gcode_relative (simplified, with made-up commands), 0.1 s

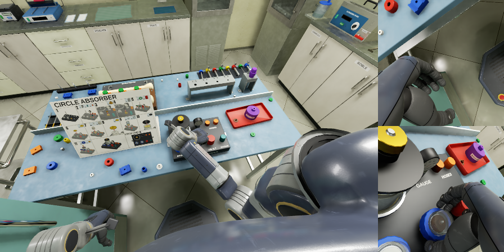R 412 -163 74, 1 0 -100, 43 -90 0, 58, tips 15 10 125, 23 83 126, 6 83 125, -10 40 66, -22 39 60. L 157 252 93, -47 0 -88, -88 0 47, 40, tips 15 -19 124, 21 -74 125, 4 -74 126, -12 -75 122, -27 -77 109. Base. Head -18 56. Camera 98 -21 738, 53 -17 -83, -31 -95 0

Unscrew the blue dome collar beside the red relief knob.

T1 G91 G1 X0.0 Y0.0 Z0.0 A-0.3 B0.1 C-3.5 S49.4
T1 M100 (thumb) 0.1 1.9 0.0
T1 M100 (index) 0.0 -2.5 0.0
T1 M100 (middle) 0.0 -2.4 0.0
T2 G91 G1 X0.3 Y0.2 Z-0.1 A0.0 B0.0 C0.0 S40.3
